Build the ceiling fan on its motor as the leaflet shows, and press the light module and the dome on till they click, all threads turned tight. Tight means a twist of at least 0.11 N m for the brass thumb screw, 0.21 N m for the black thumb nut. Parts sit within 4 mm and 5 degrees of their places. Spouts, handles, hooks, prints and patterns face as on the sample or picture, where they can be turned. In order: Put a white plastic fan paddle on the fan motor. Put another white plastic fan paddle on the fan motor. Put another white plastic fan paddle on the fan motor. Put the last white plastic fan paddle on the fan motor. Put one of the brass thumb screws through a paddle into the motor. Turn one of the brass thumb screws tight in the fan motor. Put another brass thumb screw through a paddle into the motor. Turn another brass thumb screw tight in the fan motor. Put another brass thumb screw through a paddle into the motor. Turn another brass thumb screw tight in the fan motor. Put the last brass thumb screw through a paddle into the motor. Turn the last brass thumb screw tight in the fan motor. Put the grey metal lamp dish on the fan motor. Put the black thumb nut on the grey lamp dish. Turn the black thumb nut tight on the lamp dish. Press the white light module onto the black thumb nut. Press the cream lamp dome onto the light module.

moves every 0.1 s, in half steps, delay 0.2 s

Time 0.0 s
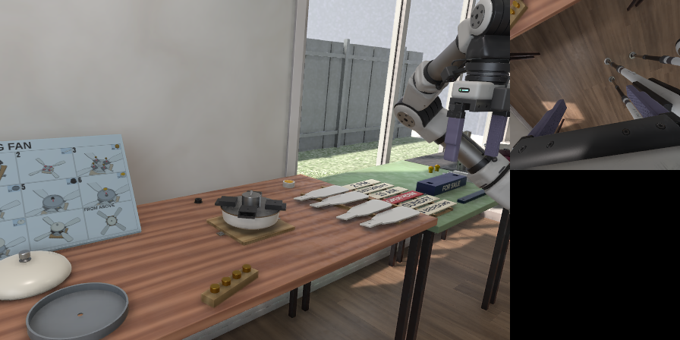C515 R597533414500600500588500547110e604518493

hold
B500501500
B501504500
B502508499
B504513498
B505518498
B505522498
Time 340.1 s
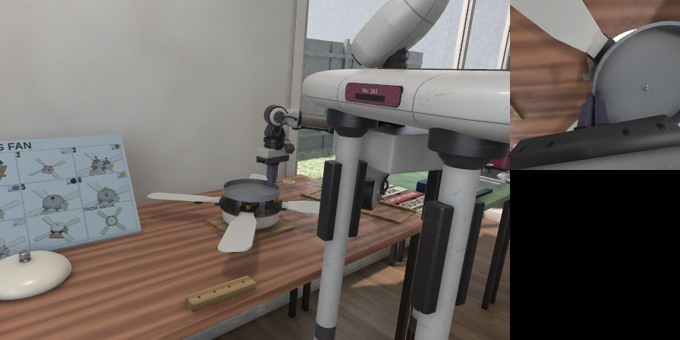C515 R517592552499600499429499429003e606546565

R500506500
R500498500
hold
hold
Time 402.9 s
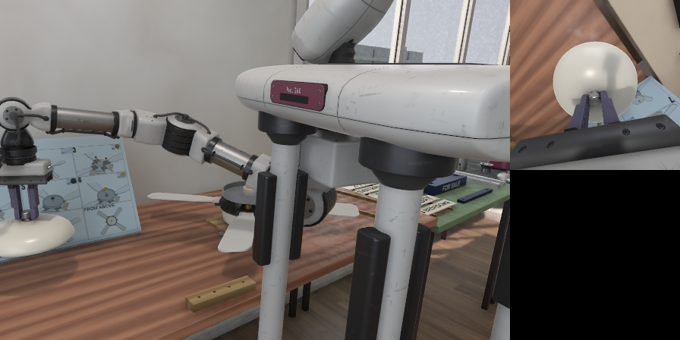C515 R374582451500600500401500483021e455539488

R585468556e566476587
R589486560e572486591
R591496562e578490587
R593500562
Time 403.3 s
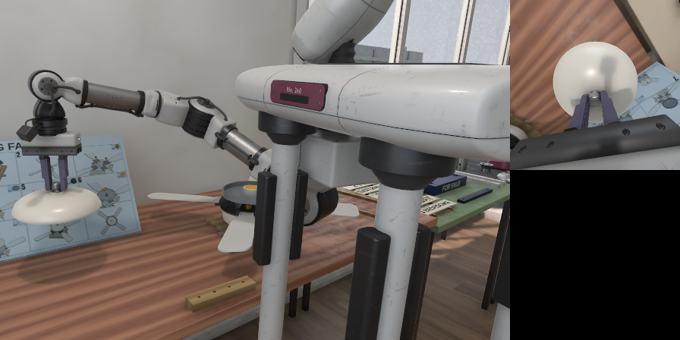C515 R389569461499600501401500483021e466531503

R593500562
R593500562
R593500562
R593500562
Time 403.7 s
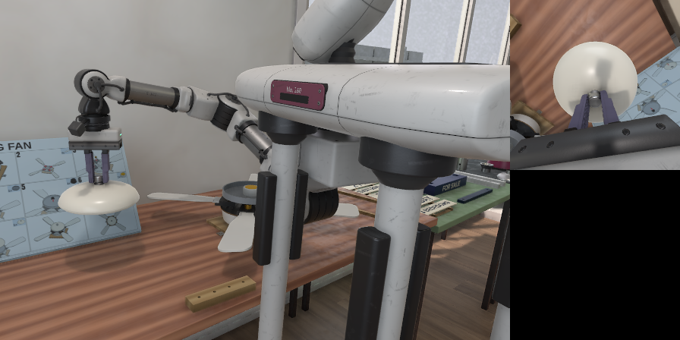C515 R409569474500600501401500483021e484528520

R593500562e594510550
R593500562e596516546
R591500562500502500500e600518540
R591502562e602520534
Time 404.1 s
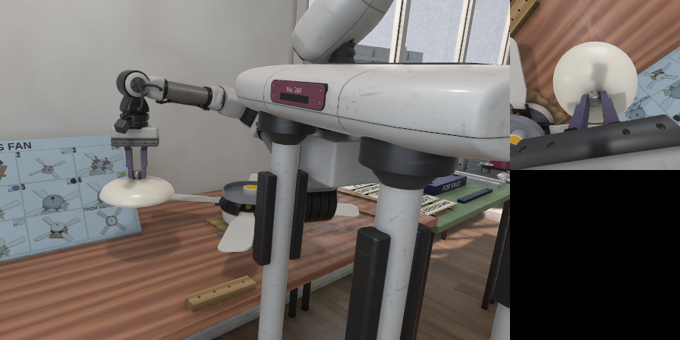C515 R428569487500600500401500483021e504528532

R593502562e603524527
R593500562
R593500562
R593500562
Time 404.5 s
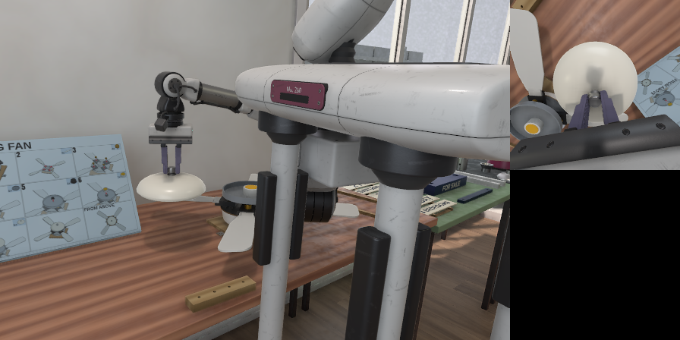C515 R448569500500600501401500484021e526532539

R591500560e608518493
R591500560e611508481
R591500562e615496467
R593502562e612498459
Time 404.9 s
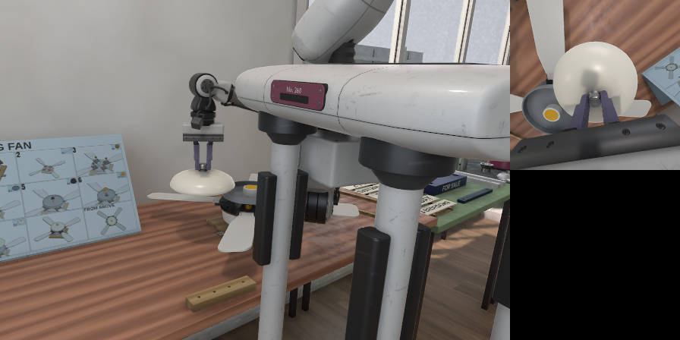C515 R467569513500600500401500484021e549538541

R591502560e604498453
R589506558e594504452
R582512554e584502448
R562522541e566496453
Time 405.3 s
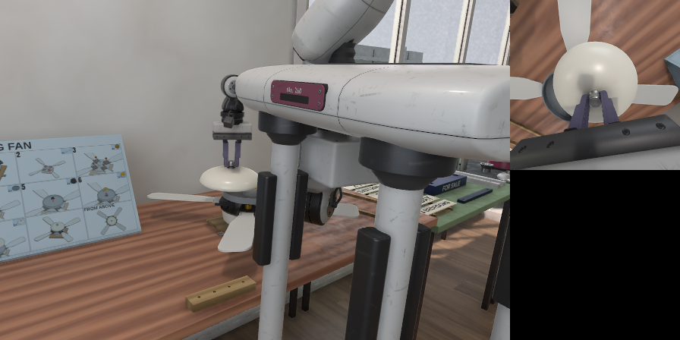C515 R487569526500600500401500484021e573538533

R539526526502500498500
R517518513
hold
R500498500
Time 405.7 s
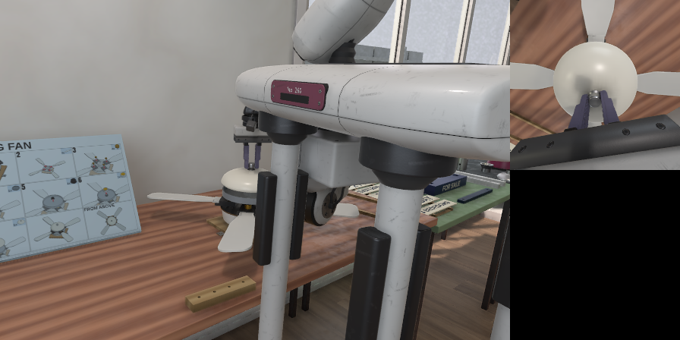C515 R501573535500600501401500484021e587538524

hold
hold
R500500500
R500502500
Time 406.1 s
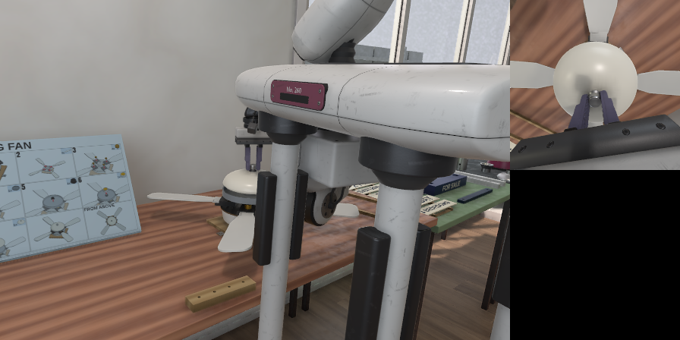C515 R501574536501600501401501484021e587539524

R498506502
R496510502
R498512500
R500510500500500502500
R500510500
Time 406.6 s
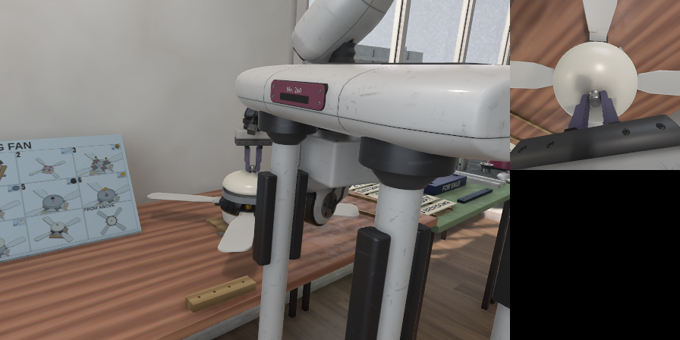C515 R501575536501600501401501484021e587539524

R500510500
R500512500
R500512500
R500512500
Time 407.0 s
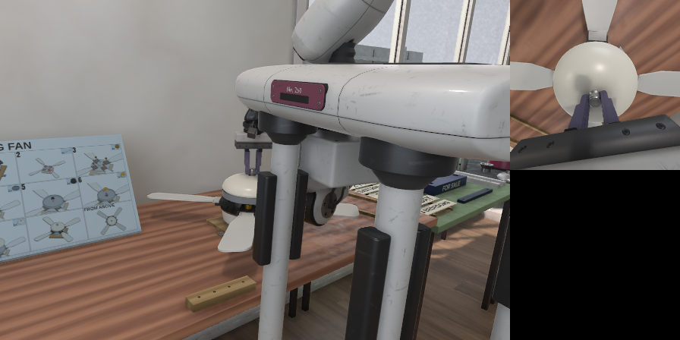C515 R501578536500600501401500484021e588541524

R500516500
R500520500
R500524500
hold
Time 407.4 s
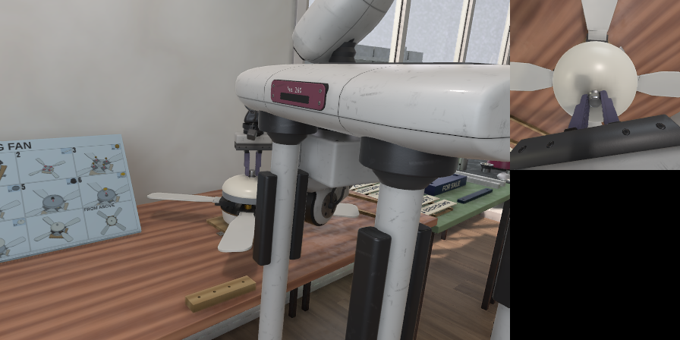C515 R501579536500600501401500484021e588541524

hold
R502518500
R502510500
R500504500
R500498500
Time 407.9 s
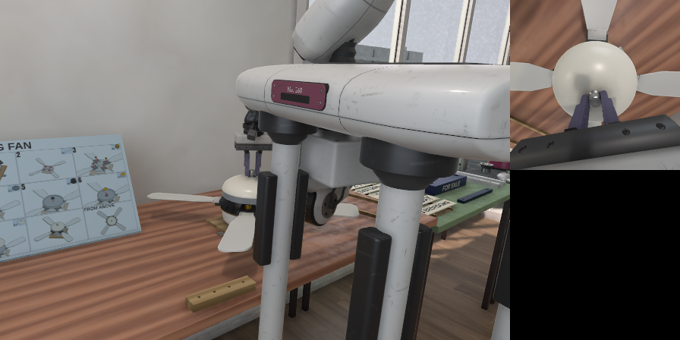C515 R501579536499600502401500484021e588541524

hold
hold
R500498500500500498520
hold
hold
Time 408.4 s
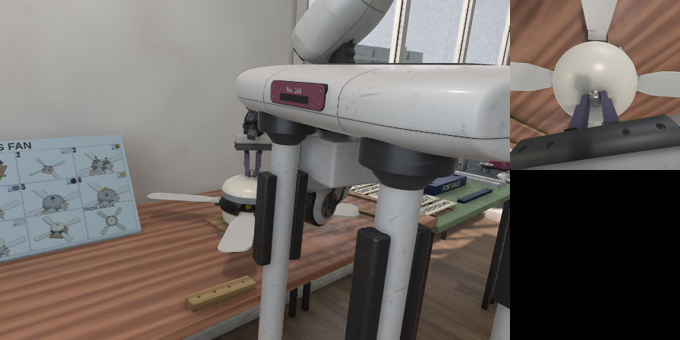C515 R501579536500600501401500484021e588541524

hold
hold
hold
hold
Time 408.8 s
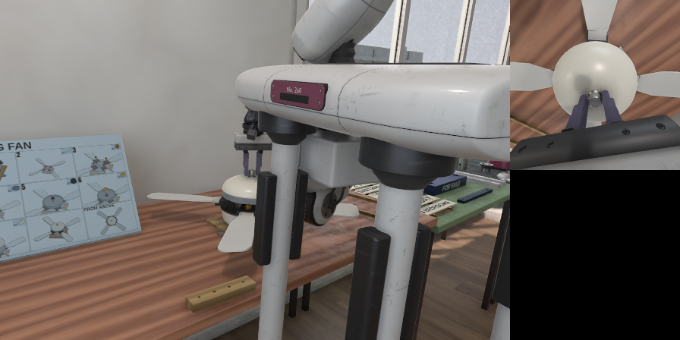C515 R501579536500600501401500484034e588541524

hold
R502486500500500500539
R502462500
R500436500
R500416500
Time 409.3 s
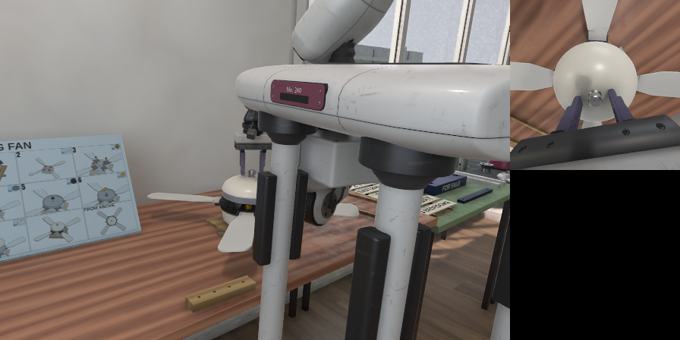C515 R501578536500600501401501484055e587540524

R500416500498500500500
R500432498
R500458500
R500482500
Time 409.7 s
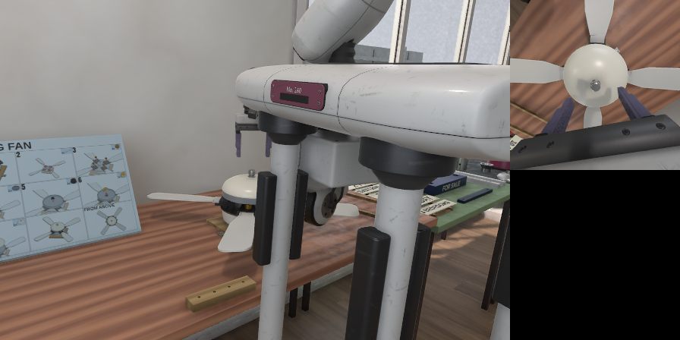C515 R501562536500600501401500484080e585532522

hold
hold
hold
hold
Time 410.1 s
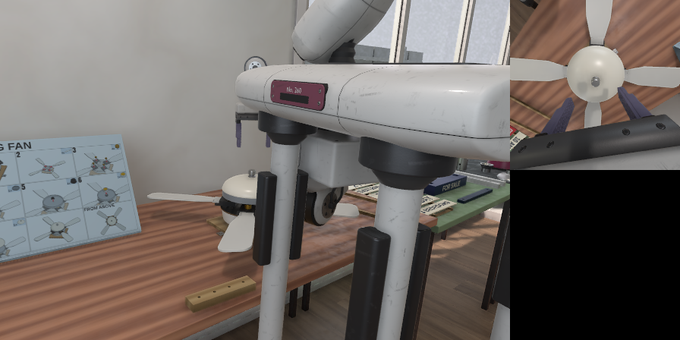C515 R501556536500600500401500484080e584530522

hold
hold
hold
hold
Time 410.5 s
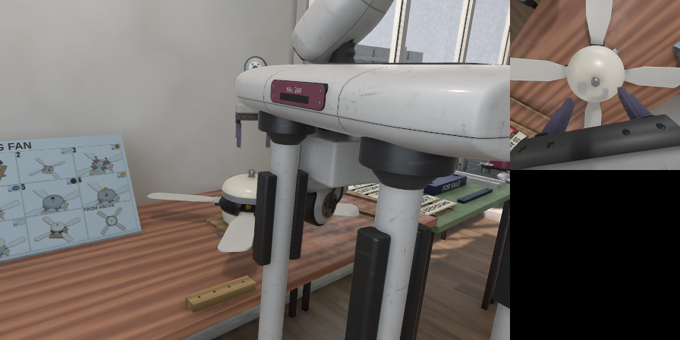C515 R501556536500600500401500484080e584530522

hold
hold
hold
hold
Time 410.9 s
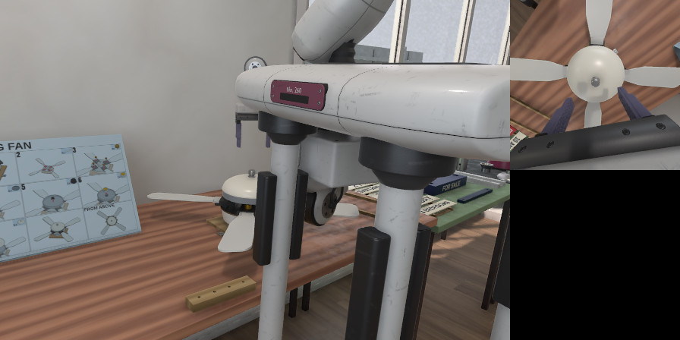C515 R501556536500600500401500484080e584530522

done
